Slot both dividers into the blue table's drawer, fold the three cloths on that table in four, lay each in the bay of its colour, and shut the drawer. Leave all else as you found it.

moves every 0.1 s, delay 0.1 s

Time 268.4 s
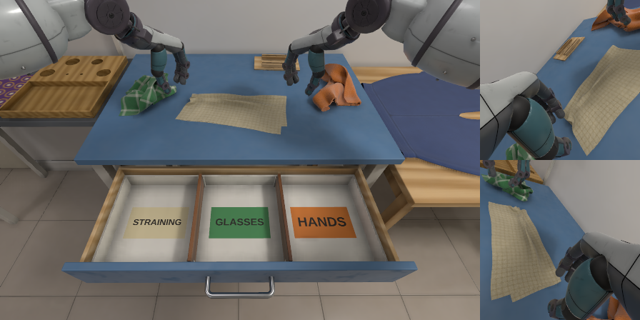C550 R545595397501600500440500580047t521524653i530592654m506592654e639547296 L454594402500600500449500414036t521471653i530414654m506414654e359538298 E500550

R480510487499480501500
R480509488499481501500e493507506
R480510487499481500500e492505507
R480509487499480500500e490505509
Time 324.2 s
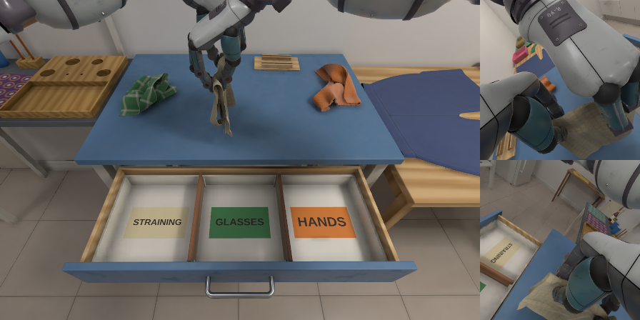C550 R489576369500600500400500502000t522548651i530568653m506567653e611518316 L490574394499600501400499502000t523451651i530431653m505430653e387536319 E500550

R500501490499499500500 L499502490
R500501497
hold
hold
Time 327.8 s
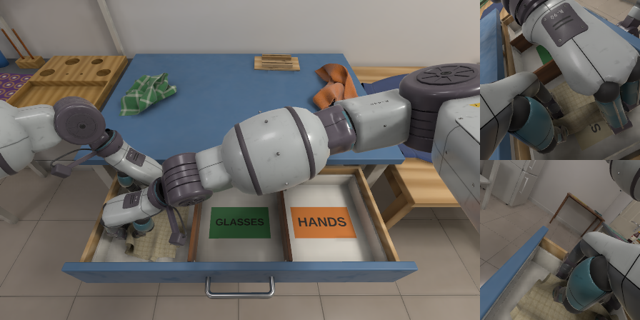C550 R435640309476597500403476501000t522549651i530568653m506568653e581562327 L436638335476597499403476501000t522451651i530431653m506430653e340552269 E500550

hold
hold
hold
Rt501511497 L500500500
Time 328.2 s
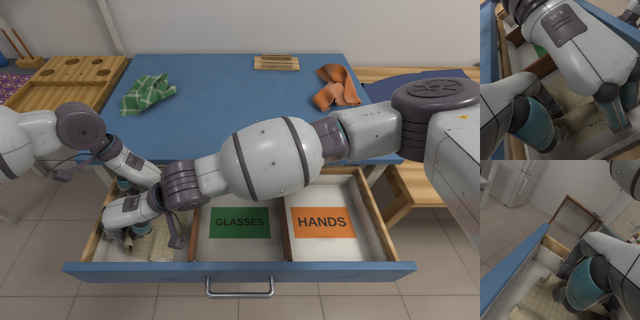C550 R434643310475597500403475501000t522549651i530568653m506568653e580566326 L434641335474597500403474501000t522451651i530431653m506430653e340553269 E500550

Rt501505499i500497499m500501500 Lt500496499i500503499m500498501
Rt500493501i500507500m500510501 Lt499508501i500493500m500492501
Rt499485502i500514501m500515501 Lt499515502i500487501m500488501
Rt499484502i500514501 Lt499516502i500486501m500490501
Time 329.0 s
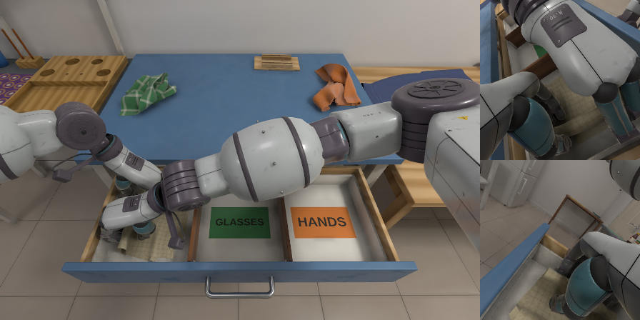C550 R434643310475597501403475501030t521533653i530584654m506583654e580567326 L434641335474597500403474501030t521467653i530417654m505417654e340552269 E500550

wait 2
R500486500 L500486500
R500471500 L500471500
R500459500 L500459500
R500456499e501464506 L500456500e497484498
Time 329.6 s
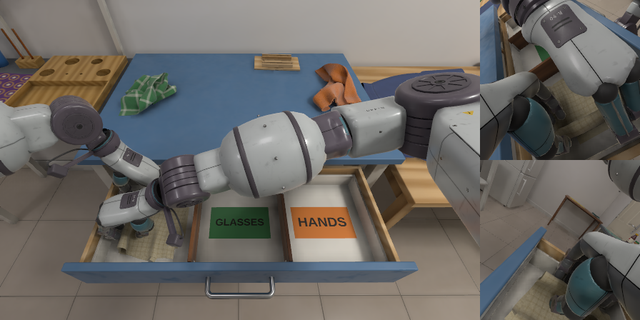C550 R434637310474597501403474501030t521533653i530584654m506583654e581563327 L434635335474597500403474501030t521467653i530417654m505417654e339551268 E500550

R500454500e501460506 L500454501e498482499
R500454501e501460505 L500454502
R503455506499502499500e505459503 L497455505499498500500
R505456513499503499500 L494456510500496499500
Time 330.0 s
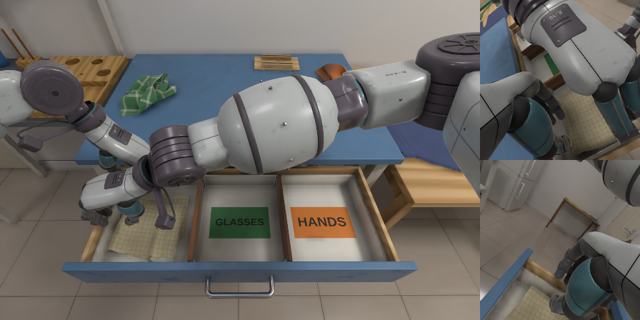C550 R434619310474597501403474501030t521533653i530584654m506583654e582548329 L434617335474597501403474501030t521467653i530417654m505417654e338544267 E500550

R510461526499506498500 L489463519500492499500
R515471536498509498500 L483472527501488498500
R518478545498512497500e518477494 L480480534501485497500
R519483549498513497500e516479494 L478486537502484497500
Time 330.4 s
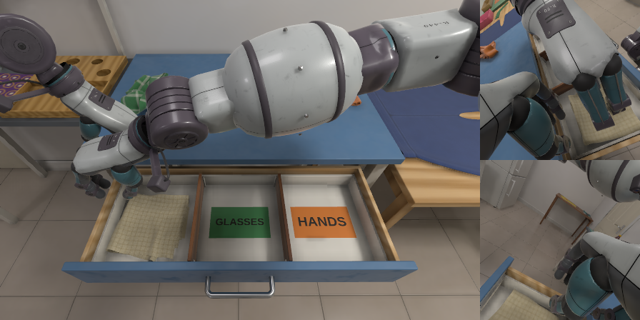C550 R438603320477597501403476510030t521533653i530584654m506583654e586534329 L430601342476597499403476491030t521467653i530417654m505417654e338541266 E500550

R520485550499513496500e515480494 L478488537502485498500
R520486549499513496500e514484494 L477488536503484498500
R519485550499513497500e510486495 L479488537503484497500
R518487551499513497500e507487496 L479489537503484497500
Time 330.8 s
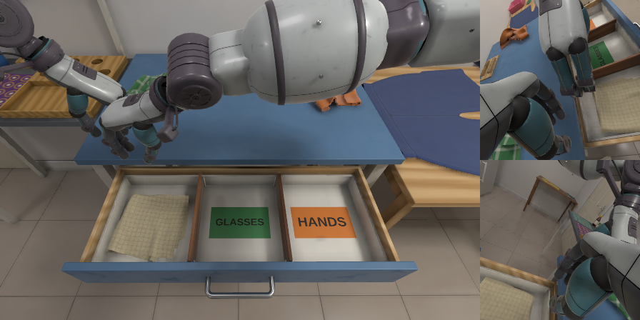C550 R447597339481598503406482528030t521533653i530584654m506583654e592527326 L421596357481598496407481469030t521467653i530417654m505417654e338539266 E500550

R516492551498514496500e502491499 L481492537503484497500
R514489553499514496500e497490499 L482489539504483497500e503497507
R513495552498514496500e495493501 L484494538503483497500
R511491555500514497500e492490501 L485489540503483497500
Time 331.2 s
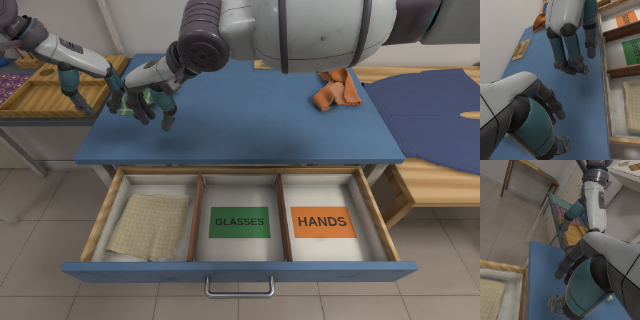C550 R454592360487599502412487546030t521533653i530584654m506583654e594522325 L414591372487599495416486448030t521467653i530417654m505417654e339538268 E500550

R511498553499514496500e487494504 L487494539503483498500
R509499554499514496500e484496505 L488495540503483498500
R509499555499515496500e482496505 L489496540504482497500
R508500555499515496500e480497505 L489496540504482497500
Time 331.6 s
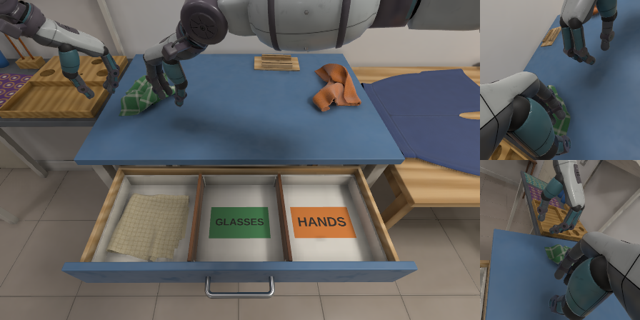C550 R459590382492600502422493562030t521533653i530584654m506583654e589520326 L408588388492600495431491428030t521467653i530417654m505417654e342537274 E500550

R508500554499514496500e476498506 L489495539504483497500
R508500553499514496500e474499506 L489495538503483498500
R508500547500513496500e475500506 L490496534503485498500
R506500538500510497500e478500505 L492497528503487498500
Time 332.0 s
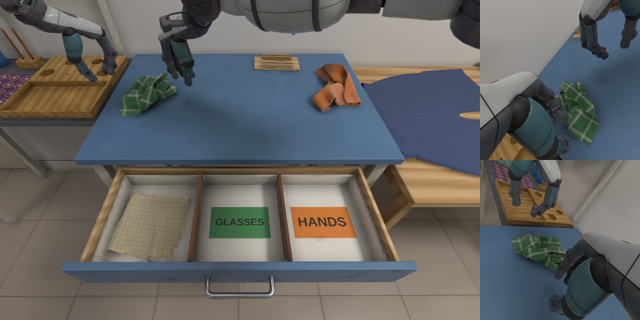C550 R463590405497600500436499577030t521533653i530584654m506583654e579519329 L404586405498600497450497413030t521467653i530417654m505417654e346537281 E500550

R503501522501506498500 L496498516
R501501508 L499500506
L501500500501500501500
hold
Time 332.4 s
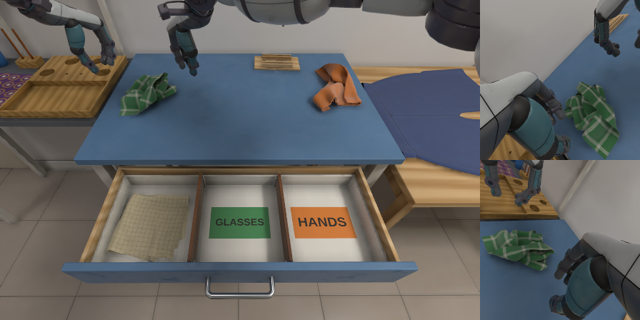C550 R466590415500600499444501583030t521533653i530584654m506583654e573519330 L402585412501600499461500408030t521467653i530417654m505417654e348536284 E500550

hold
hold
hold
R488503505503493499500t500496500i500503500m500504500 L503507500500496500500t500504500i500496500m500496500
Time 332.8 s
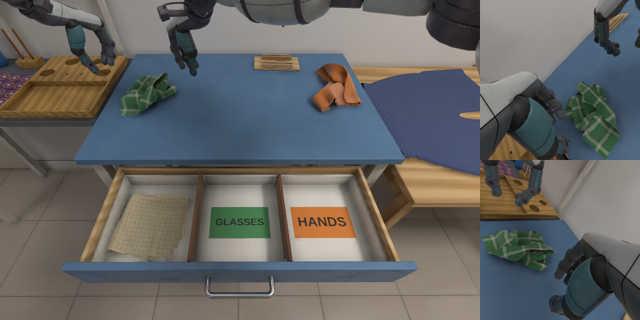C550 R465590415500600500444500583030t521533653i530584654m506583654e573519330 L402585412500600500461500408030t521467653i530417654m505417654e348536284 E500550

R477506510506487497500t500493500i500507500m500507500 L506514500500492500500t500507500i500493500m500492500
R469510512508483496500t500493500i500507500m500507500 L508520501500489500500t500509500i500491500m500491500
R469510513508483496500e471514505 L507520502500489500500
R469510513508482497500e471516504 L508520501500489500500
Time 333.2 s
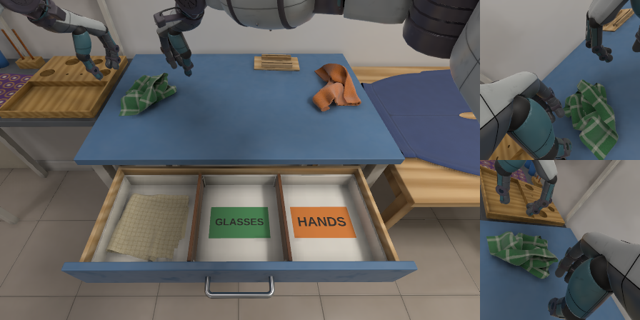C550 R458591419503600507432497573042t521527653i530590654m506589654e566523332 L404589412500600500470500405044t521474653i530410654m505410654e348538284 E500550

R470508514509482497500e470515503 L509519500500489500500
R470509513509483497500 L509518500500489500500
R470510512509483497500 L508519500500490501500
R470514512508483497500 L507524500500490501500
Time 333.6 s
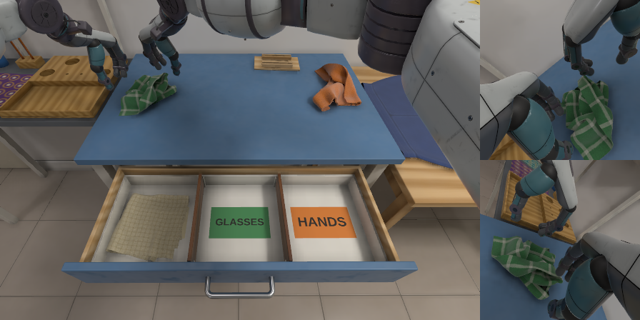C550 R446595425505598520416494553046t521525653i530591654m506591654e553529333 L408597413500600499485499401049t521477653i530407654m505407654e349539286 E500550

R472519512508483497500 L508529500500490500500
R481527509506489498500 L505533501501493500500e504509505
R492531505503495499500e489529497 L503534501
R499526502e496525498 L501528500
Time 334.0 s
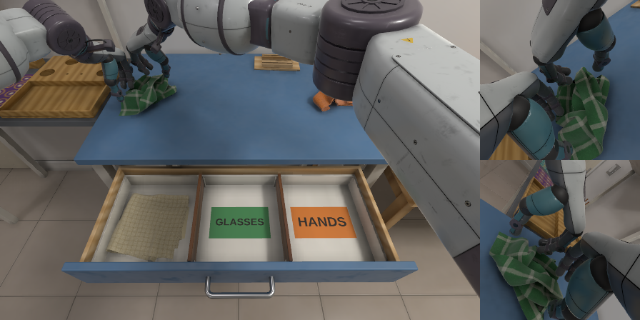C550 R435603430504595530406493533046t521525653i530591654m506591654e541540333 L410608413500600499498499400050t521477653i530407654m505407654e351543288 E500550

R500519500e498516499 L501519499500500500500
R500508500501500500500 L500508499
L499503499
hold
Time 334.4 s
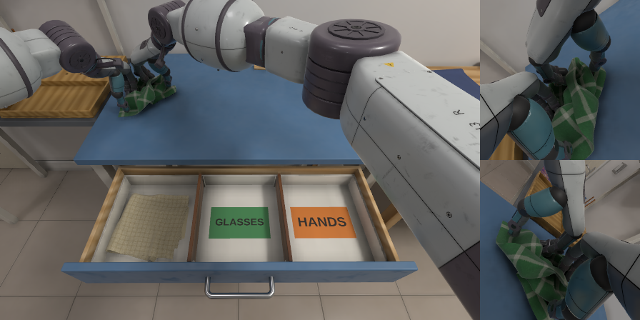C550 R435611431504595531406493532046t521525653i530591654m506591654e539547332 L411616413500600500498500400050t521477653i530407654m505407654e352545288 E500550

hold
hold
L500504500
L500506500
hold
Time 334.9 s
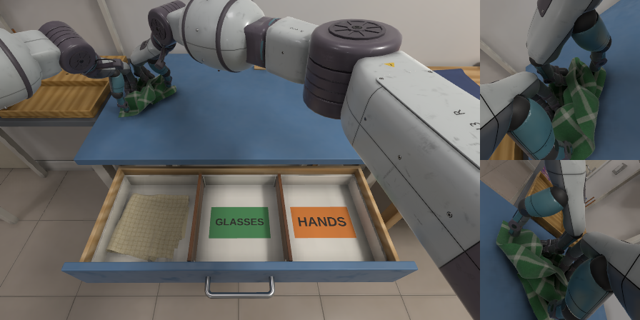C550 R435611431504595531406493532046t521525653i530591654m506591654e540547333 L411617413500600500498500400049t521477653i530407654m505407654e351546288 E500550

hold
Li500500501
hold
Rt500503500i500499500m500499500 Lt500498500m500502500
Rt500506500i500495500m500495500 L499505500t500494500i500504500m500505500
Rt500509500i500492500m500492500 L499504500t500491500i500507500m500508500
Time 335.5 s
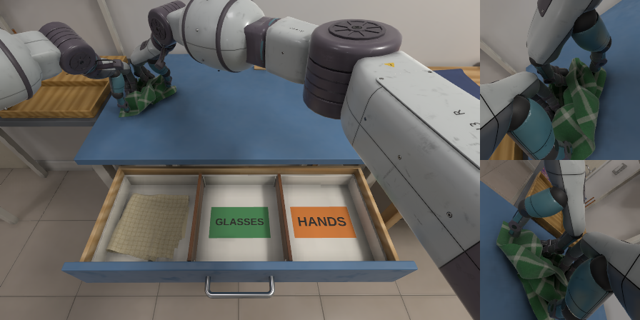C550 R435611431504595531406493532044t521527653i530591654m506590654e539547333 L411617413500600501499501400048t521476653i530408655m505408654e351546288 E500550

Rt500510500i500490500m500490500 L499504500499500501500t500489500i500510500m500510500
Rt500510500i500489500m500489500 Lt500490500i500512500m500511500
Rt501504499i500496499m500498499 Lt500491500i500512500m500507500
Rt502517495i499488497m500494498 Lt500498500i500506500m500505500
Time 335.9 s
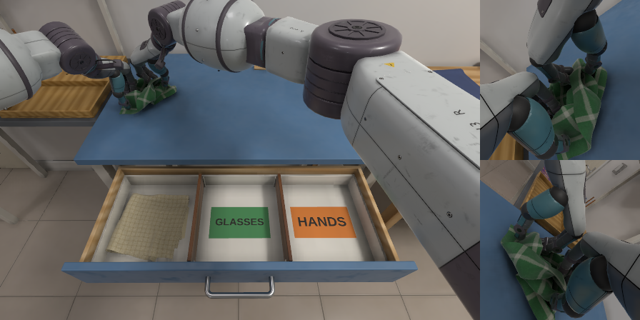C550 R435611431504595531406493532020t521538653i530578655m506578654e539547333 L410617413500600501499501400024t521464653i530419655m505421655e351546288 E500550

Rt503529489i499481493m500490496 Lt500498500i500505499m500504500
Rt503529488i499481493m500489496 Lt500501500m501500500
Rt502521491m500492497 L500504499499500500500t501488497i500510497m501503498
Ri500485494 Lt503476492i500517495m501507497
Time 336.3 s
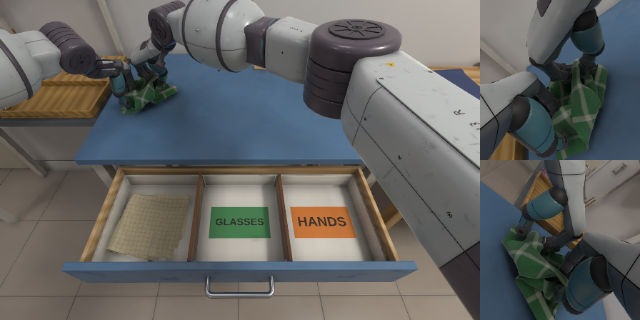C550 R435611431504595531406493532000t522551649i529571652m506571651e540547333 L410617413500600501499501400017t521461653i530425654m506424654e351546288 E500550

Rt502519493i500485495m501495499 Lt504470489i500519493m500510496
Rt502516494i500487495 Lt503478491
Rt501512496i500489496m500496499 Lt503483493i499512495m500505498
Rt500507498i500492498m500497500 Lt502488496i499510497m500503500
Rt500502500i500495499m500499500 Lt501492498i499507498m500502500
Rt500500501i500497500m500500501 Lt501496499i500505499m500501500
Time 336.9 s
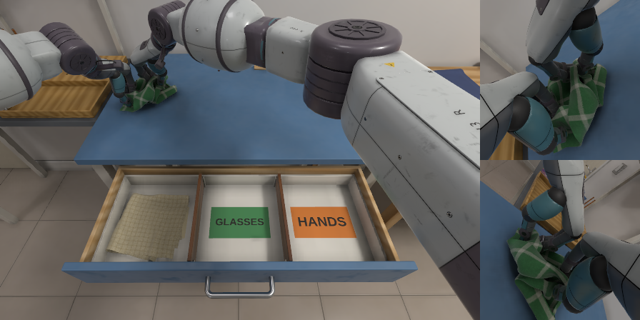C550 R435611431504595531406493532000t522551650i529571653m506571653e540547333 L411617413500600501499501400001t521452651i530431653m506430653e351546288 E500550

Rt500499501i500498500 Lt501498500i500503500m500500501
Rt500501500i500498500m500499500 Lt501497499
Rt500507498i500494498m500496499 Lt501490497i499507498m500503499
Rt501512496i500491497m500495498 Lt502487496i499509497m500504498
hold
Rt501512496i500491497m500496498 L499502500t502487496
hold
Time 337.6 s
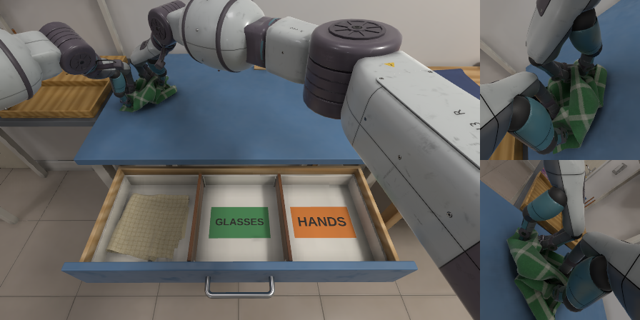C550 R435611431504595531406493532000t522550652i530569654m506570653e539547333 L411617413500600501499501400001t521453652i529432654m506431653e351546288 E500550

R500499500i500490497 L499500500m500503499
R500491500 L499492500t502487496i500510497
R500481501m500495499 L500483500
R500475500t501513495 L500475500t502486496i500510496m501504499
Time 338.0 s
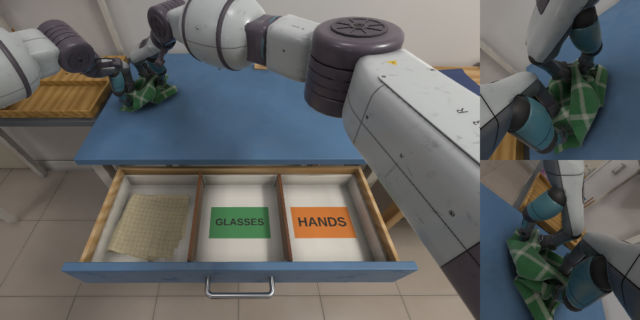C550 R435609430504595531406493532000t522550652i530569654m506569653e540546332 L410615413500600500499500400001t521453652i529432654m506431653e351546288 E500550

R500476499i499490496 L500476500i500510496
R500485499 L500485500t502485495
R500495500 Li499511496m500505498
hold
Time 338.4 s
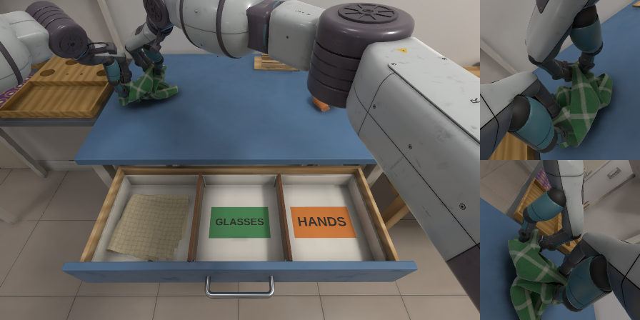C550 R435601431504595531406493532000t522550652i530569654m505568654e541542333 L410607413500600501499501400001t521453652i530432654m506431654e351543288 E500550

hold
hold
hold
R506493497500502500500 L506491498e501493502
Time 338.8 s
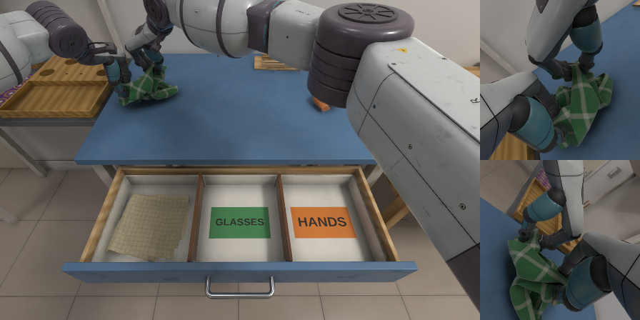C550 R435601431504595531406493532000t522550652i530569654m505568654e541542333 L410607413500600500499500400001t521453652i529432654m506432654e351543287 E500550

R514484493499504501500 L511481496500501500500
R525472490498507502500e534475503 L519467493500503500500
R532465486497509502500e542469500 L523460491500503500500
R535461484497510502500e544466498 L527456490500504500500
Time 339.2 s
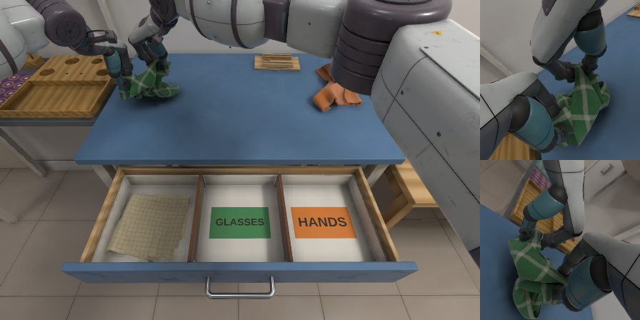C550 R442593427505595529408493539000t522550652i530569654m505568654e549537333 L416598411500600501496501400001t521453652i529432654m506432653e351540287 E500550

R535462484497510502500 L526456490499504500500
R535463484496510502500 L526458490499504500500
R535464484496510502500 L526458491499503500500
R536465484496511502500e537472491 L527460491499503500500e507484508
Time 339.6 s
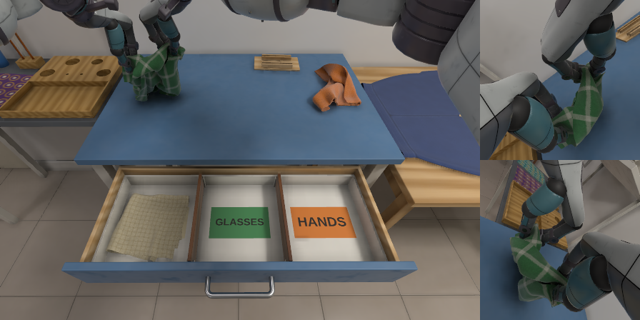C550 R456578420505597525415491552000t522550652i530569654m505568654e566525332 L426581407500600501491501400001t521453652i529432654m506432653e352534289 E500550

R537466483496511502500 L529461490499504500500e507481507
R539467482495511502500 L529463489500504500500
R540469482495511502500 L529465489500504500500
R541472482495512502500 L531469489499504500500
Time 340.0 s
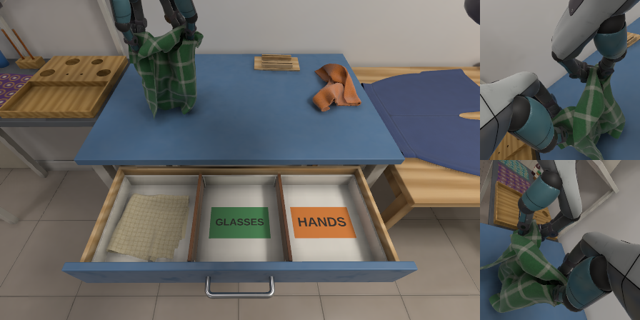C550 R471565412505598519424491565000t522550652i530569654m505568654e582514327 L438565402500600501486501401001t521453652i529432654m506432653e355527292 E500550

R542474482496513501500e535480483 L532471489499505500500
R544475481496513502500e536480481 L532473488500504500500e511485510
R544476480495513502500e536483480 L533475487500504499500e512485509
R545478479495513502500e536487479 L533476487500505500500
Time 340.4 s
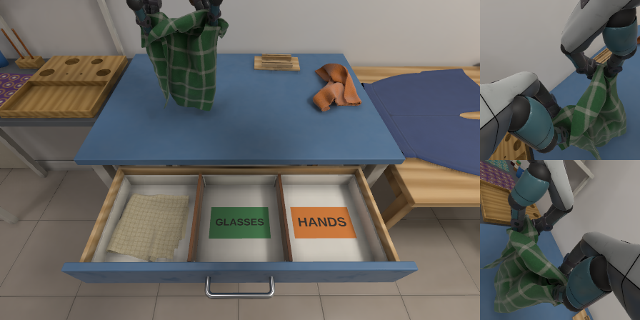C550 R488554404505599513437493577000t522550652i530569654m505568654e598507320 L451553397500600501480501402001t521453652i529432654m506432653e359522296 E500550

R545479480495513502500e534487478 L534478488499505500500
R546480480495513502500 L533479488499505500500
R546480480495513502500 L534480488499504500500
R546480480495513502500 L533480487500504500500
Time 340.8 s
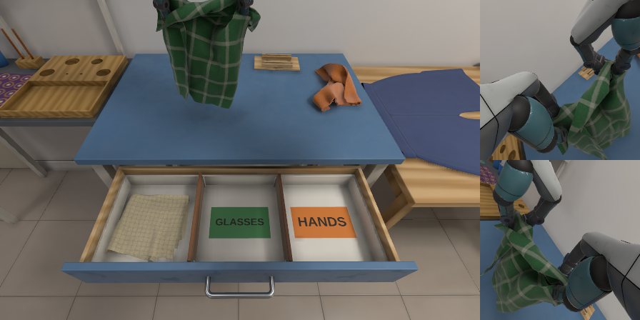C550 R506545395503600507453496588000t522550652i530569654m505568654e612501311 L464544392500600500473500404001t521453652i529432654m506432653e365517300 E500550

R544481480495513502500e529491475 L533479488500505499500e515486511
R537484484496511501500 L527483490
R526488488497508501500 L519488493499503500500
R514494494498504500500 L509494496
